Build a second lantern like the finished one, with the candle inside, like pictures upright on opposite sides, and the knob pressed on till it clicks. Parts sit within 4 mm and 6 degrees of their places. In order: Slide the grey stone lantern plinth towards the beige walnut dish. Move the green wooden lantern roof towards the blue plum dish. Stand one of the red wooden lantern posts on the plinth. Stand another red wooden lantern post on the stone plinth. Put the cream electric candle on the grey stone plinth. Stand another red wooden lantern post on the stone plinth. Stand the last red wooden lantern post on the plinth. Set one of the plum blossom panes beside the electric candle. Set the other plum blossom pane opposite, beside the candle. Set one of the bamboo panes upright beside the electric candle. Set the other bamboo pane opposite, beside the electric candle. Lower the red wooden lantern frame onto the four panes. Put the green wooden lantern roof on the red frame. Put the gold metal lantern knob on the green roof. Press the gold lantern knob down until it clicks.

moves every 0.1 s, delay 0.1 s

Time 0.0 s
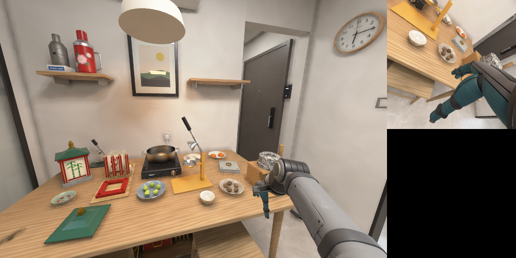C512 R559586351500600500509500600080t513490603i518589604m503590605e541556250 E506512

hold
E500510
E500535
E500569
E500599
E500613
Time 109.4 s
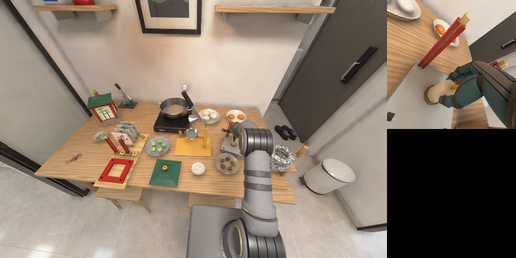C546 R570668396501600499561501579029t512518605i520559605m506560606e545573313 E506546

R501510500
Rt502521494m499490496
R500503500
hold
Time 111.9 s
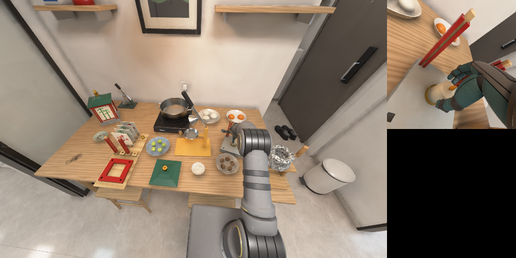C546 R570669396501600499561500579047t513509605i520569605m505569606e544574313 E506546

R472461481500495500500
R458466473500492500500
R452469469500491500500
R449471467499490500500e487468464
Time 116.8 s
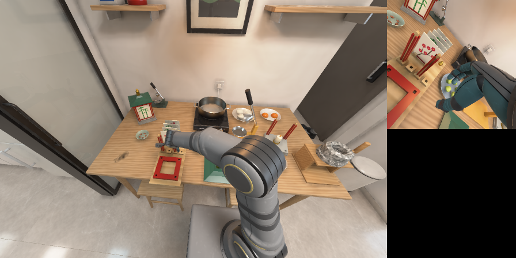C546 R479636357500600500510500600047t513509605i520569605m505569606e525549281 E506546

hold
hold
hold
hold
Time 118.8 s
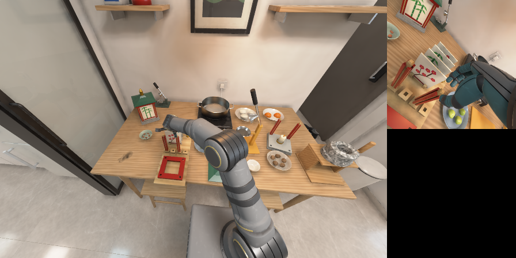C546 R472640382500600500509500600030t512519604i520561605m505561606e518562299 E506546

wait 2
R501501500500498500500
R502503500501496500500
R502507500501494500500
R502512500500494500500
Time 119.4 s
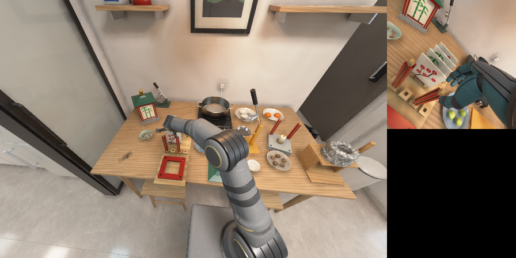C546 R472640382500600500506500600032t512517604i520562606m505562606e518562299 E506546

R501520501
R501527501
R501525500
R501519500
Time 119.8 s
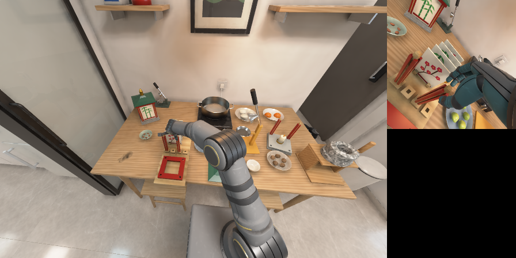C546 R472648382500600500502500600032t512517604i520562606m505562606e518564300 E506546

R501509500
hold
R502500500
hold
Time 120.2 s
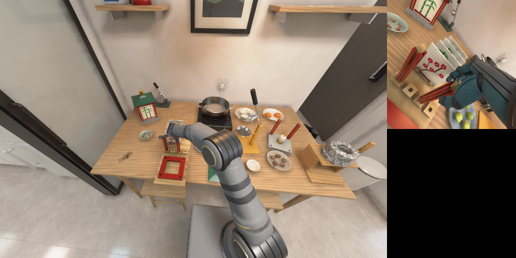C546 R472651382500600500502500600032t512517604i520562606m505562606e516566301 E506546

hold
Rt501503501i500496500m500496500
Rt501505501i500494500m500494500
Rt500505500i500494500
Rt500506500i500494500m500494500
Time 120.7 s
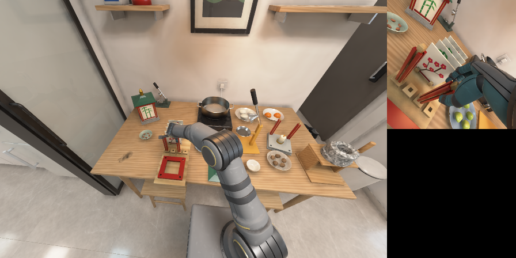C546 R472651382500600500502500600024t513520605i520558606m505558606e516566301 E506546

Rt500506500i500494500m500494500
Rt500505500i500494500m500494500
Ri500494500m500494500
Rt500505498i500497499m500498498
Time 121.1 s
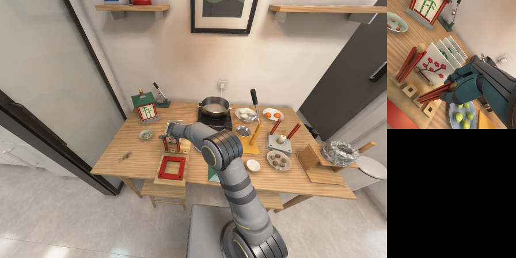C546 R472651382500600500502500600015t513524605i520552606m505552606e516566301 E506546

Rt501511496i499496498m500496497
Rt502517494i499495497m500495496
R501498500
R501492500t501514496i499493498m499494498
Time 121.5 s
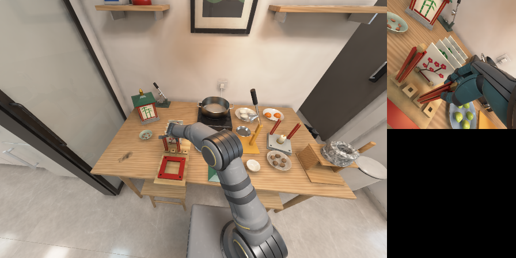C546 R472651382500600500502500600013t513526604i520552605m506552605e516566301 E506546

R501485500m499493498
R501482500
R501483500
R500488500
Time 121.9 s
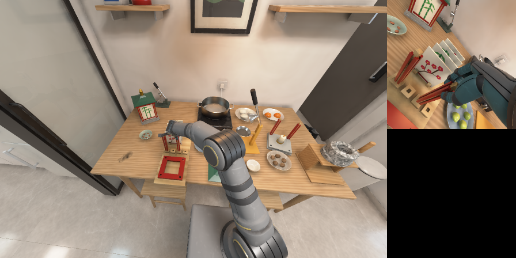C546 R472647382500600500502500600013t513526604i520551606m505552605e517564301 E506546

hold
R501498500
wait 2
R507494498
R515488496500501500500
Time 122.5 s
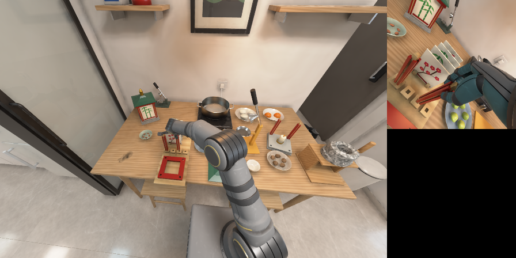C546 R472645382500600500502500600013t513526604i520551606m505552605e518563300 E506546

R530477491501503500500
R542470487500504500500
R551466484500505500500
R555466483500506500500
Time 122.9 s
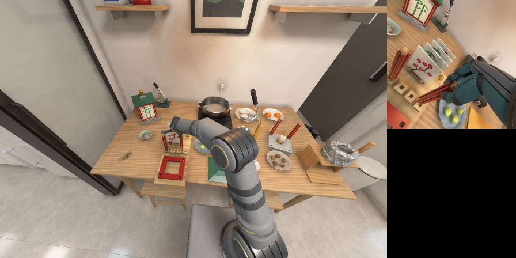C546 R480639379500600501504499600013t513526604i520551606m505552605e523557295 E506546

R558470482500506500500
R560474482500506500500
R563480481499506500500
R563484481499507499500
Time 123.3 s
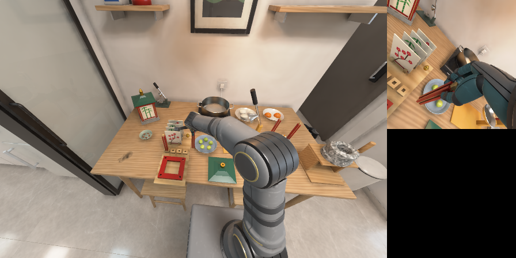C546 R500628374500600501511499599013t513526604i520551606m505552605e532548283 E506546

R559489482499506499500
R552493484500506499500
R539497489500504500500
R526499492500503500500
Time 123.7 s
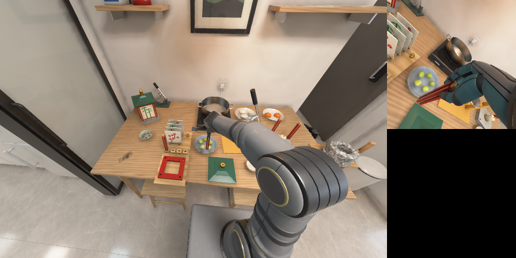C546 R521623367500600501518499598013t513526604i520551606m505552606e537544272 E506546

R513500497
R506500499
hold
hold
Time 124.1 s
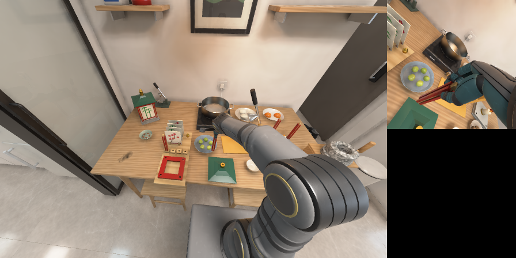C546 R527623365500600501521499598013t513526604i520551606m505552606e538543269 E506546

hold
B500497500
B502490500
B503479500
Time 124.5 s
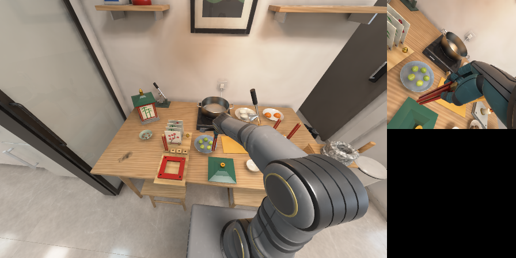C546 R528623365500600501521499598013t513526604i520551606m505552606e539543269 E506546

B505468501
B507457501
B509448501
B510440500
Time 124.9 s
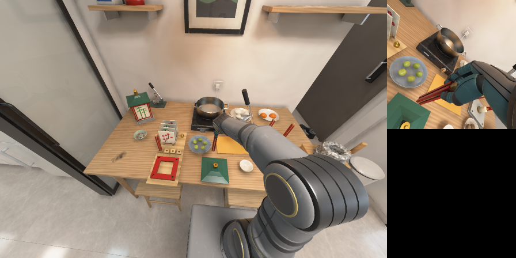C546 R528623365500600501521499598013t513526604i520551606m505552606e537543269 E506546

B511434501
B511430501
B512428501
B512428501
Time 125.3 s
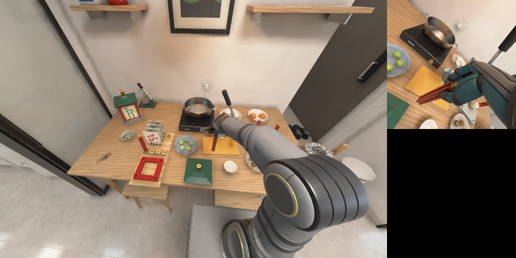C546 R527623365500600501521499598013t513526604i520551606m505552606e535543269 E506546

B512429501
B511432501
Rt502514496i498492497 B510438501
B509446501
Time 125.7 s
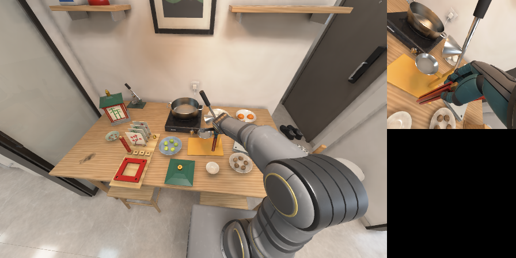C546 R527623365500600501521499598013t513526604i520551606m505552605e535543269 E506546

B507454500
B506464500
B504475500
B502487500
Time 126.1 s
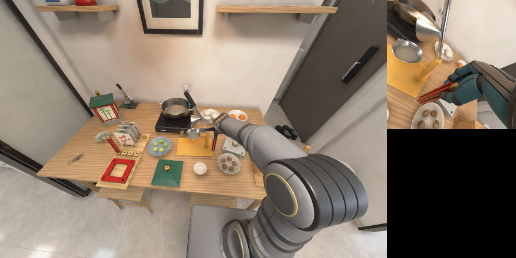C546 R527623365500600501521499598013t513526605i520551605m505551605e536543269 E506546

hold
hold
hold
hold
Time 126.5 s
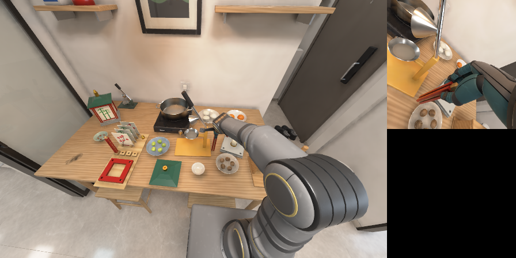C546 R527623365500600501521499598013t513526605i520551605m505551605e539543269 E506546

R502500501
R508502504500501500500
R517506508500502500500
R532511515500503500500
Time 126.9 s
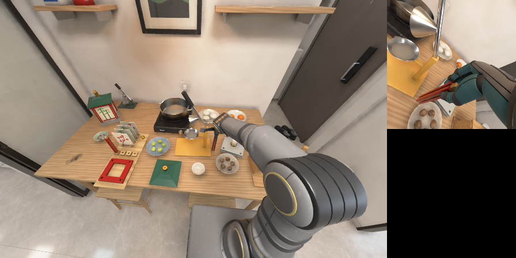C546 R529624366500600501521499598013t513526605i520551605m505551605e539543269 E506546

R544516521500504500500
R554519525500506500500
R557521527499506500500
R559521526500507500500
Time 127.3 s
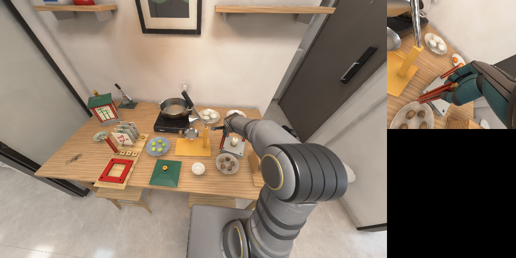C546 R543629373500600501527499596013t513526605i520551605m505551605e540545276 E506546

R559521524500506499500
R561521515500506499500
R561521505500506499500
R555520494500505500500
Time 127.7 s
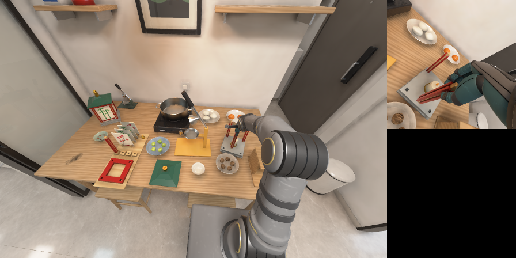C546 R564637380501600500534500594013t513526605i520551605m505551605e546550287 E506546

R545519489500504500500
R528517490500503500500
R514516495
R504510499
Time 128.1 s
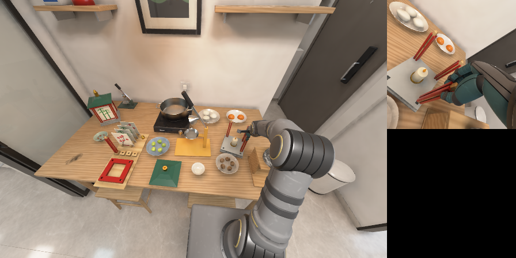C546 R579644377501600499539500592013t513526605i520551605m505551605e552552290 E506546

R501505500
hold
hold
hold
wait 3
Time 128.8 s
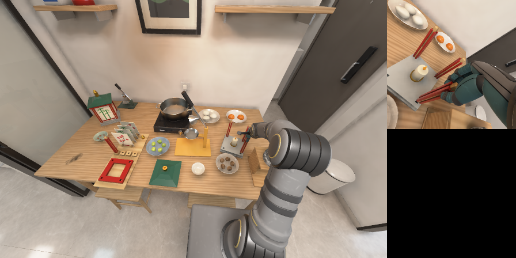C546 R579646377501600500539500592013t513526605i520551605m505551605e553553291 E506546

R499500500
hold
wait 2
R500502500
R500506499
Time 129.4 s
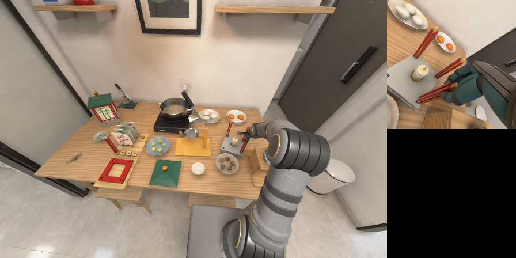C546 R579646377501600500539500592013t513526605i520551605m505551605e552553291 E506546

R501509499499499500500
R501510500
R501509500t501514496i499493498m500494497
R500509500
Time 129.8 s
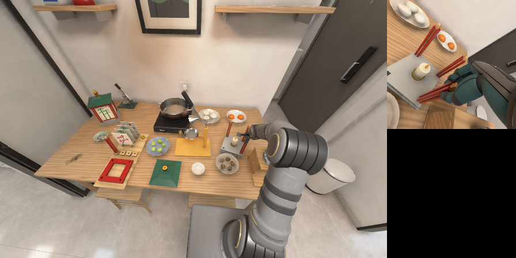C546 R579649377501600499538501592013t513526605i520551605m505551605e553554293 E506546

hold
hold
hold
Rt500507498i500496499m500497499
Rt501500500i500499500m500499500
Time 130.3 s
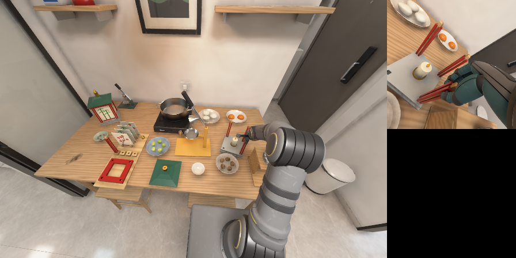C546 R579651377501600499538501593013t513526605i520551605m506551605e553555294 E506546

Rt500499500i500501500m500501500
Rt500499500i500502500m500502500
Rt500498500i500503500m500503500
Rt500498500i500503500m500503500
